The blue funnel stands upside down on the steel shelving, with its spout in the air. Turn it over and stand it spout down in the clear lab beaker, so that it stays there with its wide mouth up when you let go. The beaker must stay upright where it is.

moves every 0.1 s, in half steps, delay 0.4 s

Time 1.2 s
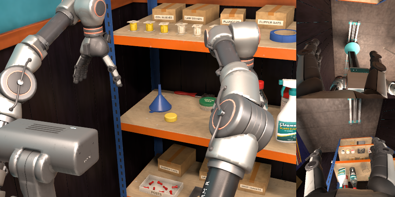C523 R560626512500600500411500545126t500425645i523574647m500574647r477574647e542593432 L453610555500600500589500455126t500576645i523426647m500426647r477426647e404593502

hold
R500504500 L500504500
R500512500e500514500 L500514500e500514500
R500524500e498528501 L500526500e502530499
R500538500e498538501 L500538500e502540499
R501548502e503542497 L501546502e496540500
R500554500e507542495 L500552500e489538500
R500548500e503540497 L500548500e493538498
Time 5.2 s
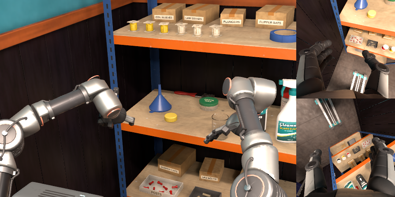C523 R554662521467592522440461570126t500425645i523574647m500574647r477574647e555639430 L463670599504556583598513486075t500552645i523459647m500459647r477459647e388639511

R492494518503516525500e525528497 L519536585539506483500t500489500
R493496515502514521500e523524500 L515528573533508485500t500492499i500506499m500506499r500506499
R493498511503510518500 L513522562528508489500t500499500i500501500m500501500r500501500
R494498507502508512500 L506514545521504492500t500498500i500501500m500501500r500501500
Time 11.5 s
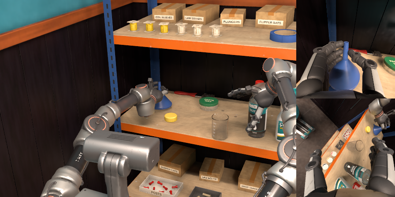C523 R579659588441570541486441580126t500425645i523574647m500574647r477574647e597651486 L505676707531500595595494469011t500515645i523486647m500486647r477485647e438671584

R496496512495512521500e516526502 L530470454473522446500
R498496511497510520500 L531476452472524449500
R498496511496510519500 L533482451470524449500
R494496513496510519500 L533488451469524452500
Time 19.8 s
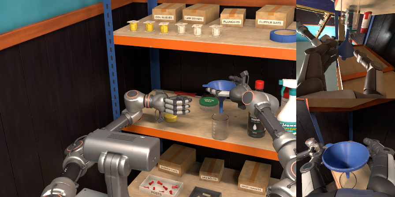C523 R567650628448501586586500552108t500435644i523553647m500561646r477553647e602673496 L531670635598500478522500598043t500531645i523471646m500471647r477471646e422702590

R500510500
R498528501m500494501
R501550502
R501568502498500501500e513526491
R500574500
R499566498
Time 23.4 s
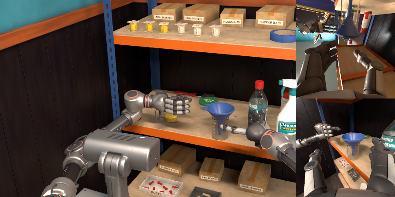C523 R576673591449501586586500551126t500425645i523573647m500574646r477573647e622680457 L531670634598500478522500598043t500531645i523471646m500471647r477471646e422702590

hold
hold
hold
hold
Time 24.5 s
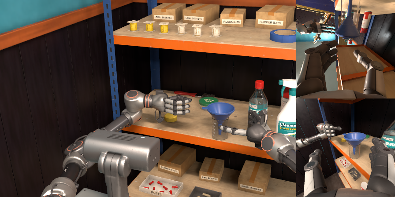C523 R576673590448501586586500552126t500425645i523573647m500574646r477573647e622680456 L531670635598500478522500598043t500531645i523471646m500471647r477471646e422702590

done
